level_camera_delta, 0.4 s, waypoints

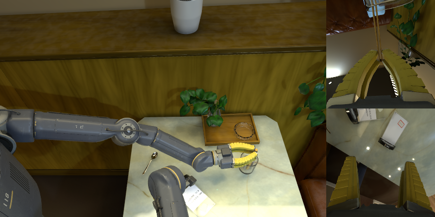R -33 911 312, 0 100 0, 53 0 -85, 110. L 327 985 587, 100 -4 8, -8 -5 100, 8. Camera 1179, -5 75 66, 100 6 0

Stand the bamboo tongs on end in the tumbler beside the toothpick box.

R500500500 L496524502499500499493
